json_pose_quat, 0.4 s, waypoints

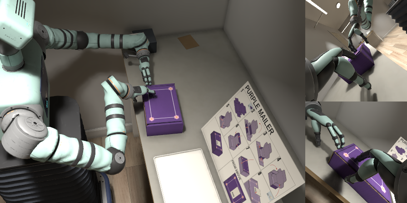R 443 87 929, 16 22 -96, 98 7 18, 60, tips 13 8 106, 17 74 106, 4 86 105. L 482 209 902, 3 -56 -83, -3 83 -56, 81, tips 13 10 103, 18 -85 105, 4 -90 105. Base. Camera 305 -824 1956, 13 65 -75, 98 -20 0
{"right": {"position": [0.443, 0.087, 0.929], "rotation": [0.014, -0.668, -0.732, -0.136], "gripper": 0.060, "thumb": [0.013, 0.008, 0.106], "index": [0.017, 0.074, 0.106], "middle": [0.004, 0.086, 0.105]}, "left": {"position": [0.482, 0.209, 0.902], "rotation": [0.008, -0.019, 0.955, -0.294], "gripper": 0.081, "thumb": [0.013, 0.010, 0.103], "index": [0.018, -0.085, 0.105], "middle": [0.004, -0.090, 0.105]}, "base": [0.000, 0.000, 0.000]}

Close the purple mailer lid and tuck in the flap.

{"right": {"position": [0.443, 0.086, 0.926], "rotation": [0.016, -0.669, -0.731, -0.132], "gripper": 0.070, "thumb": [0.012, -0.002, 0.104], "index": [0.017, 0.081, 0.105], "middle": [0.003, 0.078, 0.105]}, "left": {"position": [0.482, 0.210, 0.896], "rotation": [0.007, -0.020, 0.959, -0.283], "gripper": 0.070, "index": [0.017, -0.074, 0.107], "middle": [0.003, -0.085, 0.107]}}
